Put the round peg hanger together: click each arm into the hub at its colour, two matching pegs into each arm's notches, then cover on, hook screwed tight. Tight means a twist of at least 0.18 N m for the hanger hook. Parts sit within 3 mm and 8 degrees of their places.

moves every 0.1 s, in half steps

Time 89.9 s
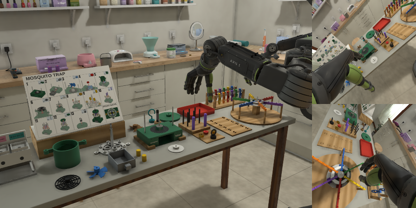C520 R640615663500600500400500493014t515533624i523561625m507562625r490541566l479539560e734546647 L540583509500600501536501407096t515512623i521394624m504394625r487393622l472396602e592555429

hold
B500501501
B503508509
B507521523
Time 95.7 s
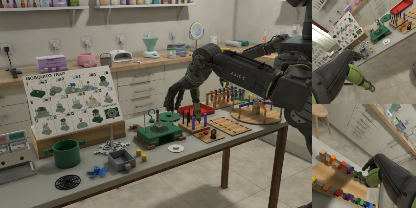C520 R611634716500600500449500586011t515528625i515564625m506544575r490540566l479539560e671556644 L520583465500600501556501417096t515512623i521394624m504394625r487393622l472396602e589554398

R500524500
R500514500
hold
R501498499
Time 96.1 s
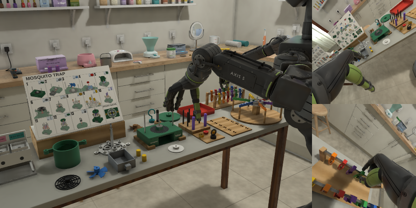C520 R610637716500600501449500586011t515528625i515564625m506544575r490540566l479539560e669558644 L520583465500600501556501417096t515512623i521394624m504394625r487393622l472396602e589554398

Rt500507500i501495500
hold
Rt500507500i501495500
Rt500506500i501495500
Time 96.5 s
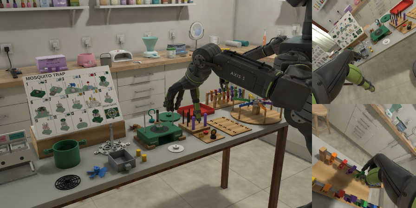C520 R610638716500600501449499586003t515535625i516560626m506544574r490540566l479539560e670558644 L520583465500600501556501417096t515512623i521394624m504394625r487393622l472396602e589554398

Rt500501499i500498499
Rt500505498i500494498m500500499r500500499l500500499
Rt501509496i501490496m500500497r500500497l500500497
Rt501512496i502488496
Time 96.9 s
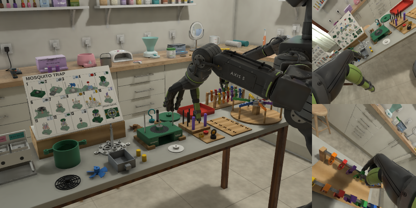C520 R610638717500600501449499586001t515536624i516559625m506544573r490540564l479539558e670558644 L520583465500600501556501417096t515512623i521394624m504394625r487393622l472396602e589554398

Rm500500497r500500497l501500497
Rm500500497r500500497l501501498
Rm500500497r500500497l501501498
Rm500500497r500500497l500500498
Rm500500497r500500497l500500498
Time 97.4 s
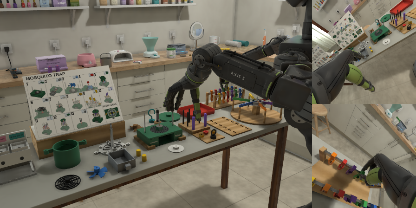C520 R610638717500600501449499586000t515536624i516559625m506544569r490540560l479540555e670558644 L520583465500600501556501417096t515512623i521394624m504394625r487393622l472396602e589554398

R501494499
R501482499m500500497r500501498l500501498
R501466499
R501440499m500500497r500501498l500501498
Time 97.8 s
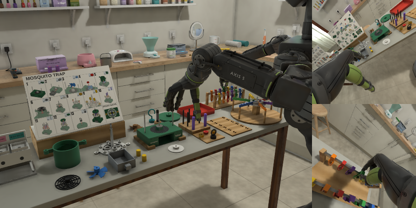C520 R610634717500600501449499586001t515536624i516559625m507544565r490541558l479541552e671556644 L520583465500600501556501417096t515512623i521394624m504394625r487393622l472396602e589554398

R502416496
R504408486500506500500
R509420471499514499500m500501499r499502499
R518442439497530500500e561482491
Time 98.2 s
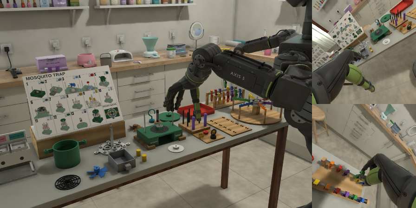C520 R611617714500600501453499589001t515536624i516559625m507544563r490541556l478541551e678548643 L520583465500600501556501417096t515512623i521394624m504394625r487393622l472396602e589554398

R525462411499544501500
R530476395500554500500
R533488387500558500500
R534498382499560499500
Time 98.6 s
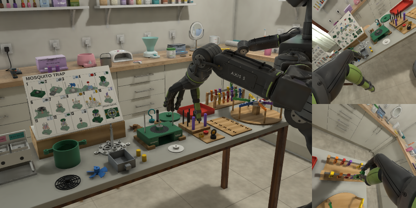C520 R617611692499600501489499599001t515536624i516559625m507545563r490543556l478541551e692548640 L521583465500600501556501417096t515512623i521394624m504394625r487393622l472396602e589554398

R534502382499562499500
R532508383499560499500
R533514387497558497500e483492505
R528530405497548497500
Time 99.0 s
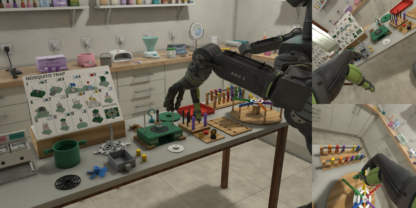C520 R624612667499600501533499594001t515536624i516559625m507545563r490543556l478541551e692548640 L521583465500600501556501417096t515512623i521394624m504394625r487393622l472396602e589555398

R521548428497536497500
R512566457496522498500
R507576483
R503564497
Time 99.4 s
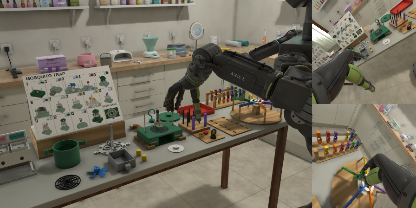C520 R627625657500600501549500587001t515536624i516559625m507545563r490543556l478541551e686550642 L520583465500600501556501417096t515512623i521394624m504394625r487393622l472396602e588555398

R501544499
R501522499
hold
R500498500500500500500
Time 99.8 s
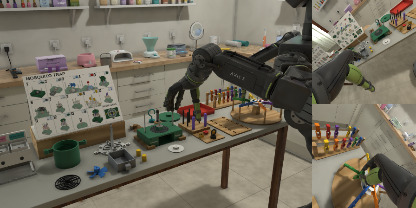C520 R628631657500600500549500587001t515536624i516559625m507545563r490543556l478541551e684552642 L520583465500600501556501417096t515512623i521394624m504394625r487393622l472396602e588555398

hold
hold
R502500506500502500500
R505502509
R505506509500502497500
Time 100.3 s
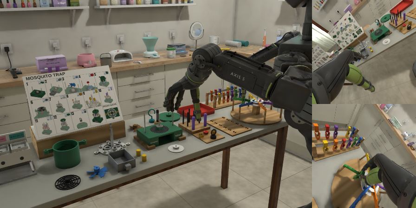C520 R628632658500600500550500587001t515536624i516559625m507545563r490543556l478541551e685552642 L520583465500600501556501417096t515512623i521394624m504394625r487393622l472396602e588555398

R504512507500502497500
R501514504
R501516501
R501514499
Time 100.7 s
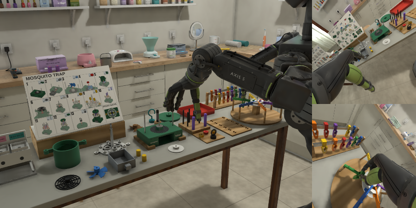C520 R628635659501600500551499586001t515536624i516559625m507545563r490543556l478541551e683553643 L520583465500600501556501417096t515512623i521394624m504394625r487393622l472396602e588555398

R501510499
hold
R501500501
hold
hold
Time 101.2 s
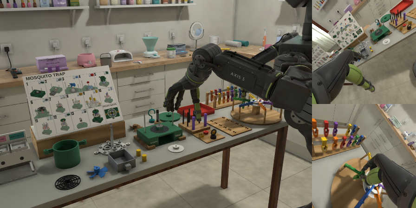C520 R628636659501600500551499586001t515536624i516559625m507545563r490543556l478541551e683554643 L520583465500600501556501417096t515512623i521394624m504394625r487393622l472396602e588555398

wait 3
R500502500
hold
hold
R501502501t502508498i501492497
Rt500503499i500497499
Rt500499500i500501500
Rt500497500i500503500
Rt500495500i500505500
Rt500494500i499506500m500498503r500500503l500500503
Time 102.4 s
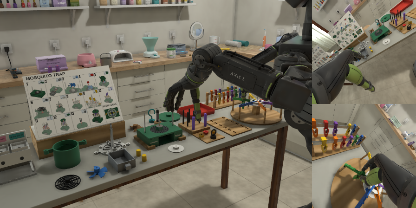C520 R628636659501600500551499586006t515533624i516562625m507545563r490543556l478541551e683554643 L520583465500600501556501417096t515512623i521394624m504394625r487393622l472396602e588555398

Ri499503500m500499503r500499504l500499503
Rt500498500m500499507r500498507l501498506
R500496500r500499504
R500484500r500501503l500500503
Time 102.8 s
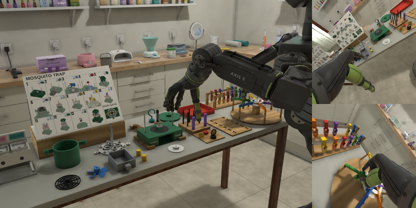C520 R628636659501600500551499586011t515529624i515565625m507543569r490541562l479539557e683554643 L520583465500600501556501417096t515512623i521394624m504394625r487393622l472396602e588555398

R503472503m500500502r500500502l500500502e511486498
R513474515499500501500m500500502r500500502e523490496
R521486527498500504500e533496492
R518504524m499500502r500499501l501500501e524502494
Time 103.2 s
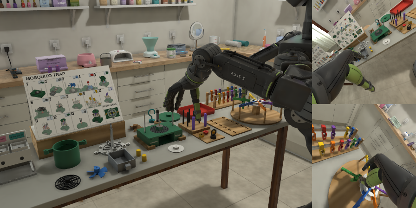C520 R630632662500600499551501586011t515529624i515565625m507543572r490541565l478539559e687552642 L520584465500600501556501417096t515512623i521394624m504394625r487393622l472396602e589554398

R509516513m499500502r500499501e508510500
R505522503m500500502e499514501
R504526502e493510504
R505526503t501503500e492508500
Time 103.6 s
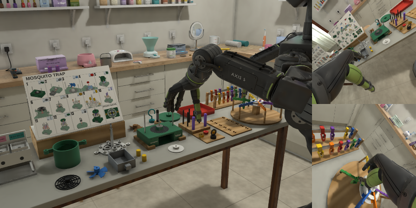C520 R631632663498600499551502586012t514527624i515565625m506543574r490540566l479539559e689553641 L521584464500600501556501417096t515512623i521394624m504394625r487393622l472396602e589555398

Re493508498
Rt502503500
Rt503503501
R505524503
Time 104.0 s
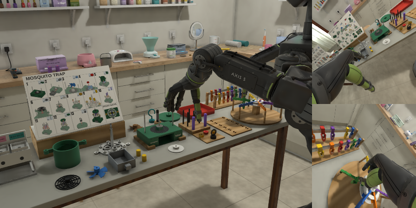C520 R631632663497600499550502586013t514527624i515565625m507543574r490540566l479539559e689554641 L521583464500600501556501417096t515512623i521394624m504394625r487393622l472396602e589554398

R505512503
R505500503t503504500
R504488510502496496500
R500476521501486499500t502504499
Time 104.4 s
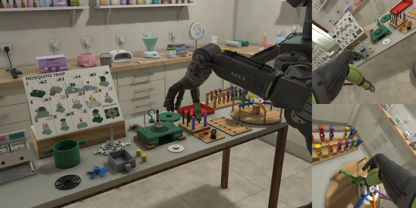C520 R632631665499600498550502587010t516530625i515565625m507543574r490540566l479539559e690554641 L521583465500600501556501417096t515512623i521394624m504394625r487393622l472396602e589555398

R495474542501468499500t499500500
R495482566501450499500t499498500
R495490593501432499500
R492496609501420501500t499498500
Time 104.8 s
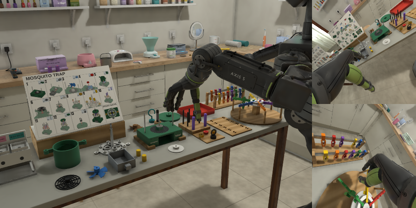C520 R630628678500600499517501599010t516529625i515565625m507543574r490540566l479539559e697553639 L521583464500600501556501417096t515512623i521394624m504394625r487393622l472396602e589555398

R494500610501418501500
R495504603501424501500
R495508585501436501500
R495510569503450503500e475496508 Le499500499
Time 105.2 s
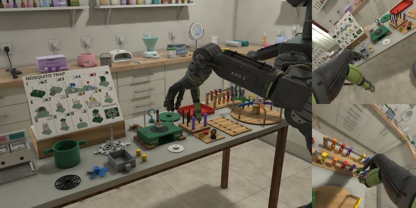C520 R629629700501600499462502593011t515528625i515565625m507543574r490540566l479539559e698554638 L521583465500600501556501417096t515512623i521394624m504394625r487393622l472396602e589555398

R496514544503470503500
R497516521503486503500
R500514503
hold
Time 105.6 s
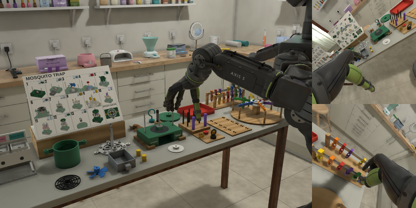C520 R628632706500600500449500586011t515528625i515565625m507543574r490540566l479539559e695554640 L520583465500600501556501417096t515512623i521394624m504394625r487393622l472396602e589555398

hold
R500498500
hold
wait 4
R499496499
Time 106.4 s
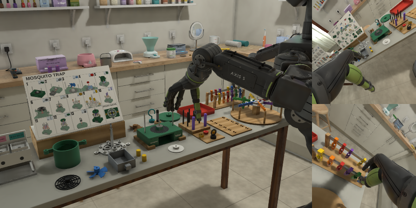C520 R628632706500600500450500586011t515528625i515565625m507543574r490540566l479539559e695554640 L521583465500600501556501417096t515512623i521394624m504394625r487393622l472396602e589555398

hold
hold
hold
R500510497
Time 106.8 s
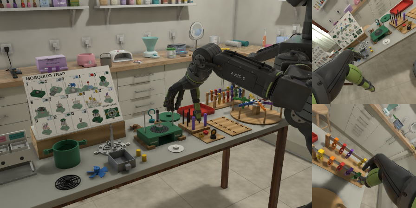C520 R628632706500600500450500586011t515528625i515565625m507543574r490540566l479539559e695554640 L521583465500600501556501417096t515512623i521394624m504394625r487393622l472396602e589555398

R500520497
R499524499
R500522500
R500514500
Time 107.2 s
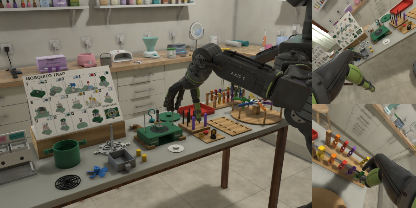C520 R628637705500600500450500586011t515528625i515565625m507543574r490540566l479539559e693555640 L521583465500600501556501417096t515512623i521394624m504394625r487393622l472396602e589555398

hold
hold
Rt500506500i500496500
hold
Rt500506500i500496500
